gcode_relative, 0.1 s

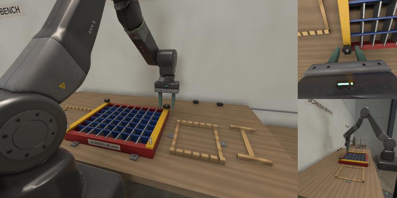R 568 -157 63, 0 0 -100, -2 100 0, 48. Base. Camera -61 -279 345, 88 30 -36, 31 -95 -2

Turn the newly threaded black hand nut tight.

G91 G1 X0.0 Y-0.5 Z-0.4
